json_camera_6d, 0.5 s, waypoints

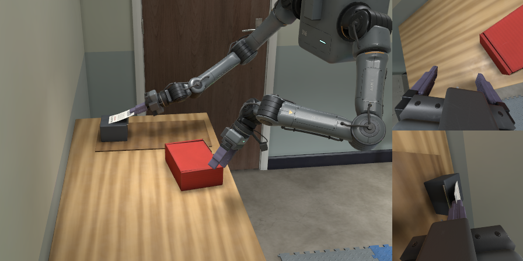R -267 -80 2127, -92 38 7, -37 -82 -43, 0. L 73 107 1636, -56 81 19, 35 2 94, 93. Base. Camera 948, 1 -91 -42
{"right": {"position": [-0.267, -0.080, 2.127], "rotation": [0.107, 0.425, -0.899, -0.368, -0.823, -0.433], "gripper": 0.000}, "left": {"position": [0.073, 0.107, 1.636], "rotation": [-0.754, -0.588, 0.292, 0.349, 0.017, 0.937], "gripper": 0.093}, "base": [0.000, 0.000, 0.000]}

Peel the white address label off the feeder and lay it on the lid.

{"right": {"position": [-0.210, -0.128, 2.084], "rotation": [0.121, 0.425, -0.897, -0.368, -0.820, -0.438], "gripper": 0.000}, "left": {"position": [0.073, 0.107, 1.636], "rotation": [-0.754, -0.588, 0.292, 0.349, 0.017, 0.937], "gripper": 0.093}, "base": [0.000, 0.000, 0.000]}
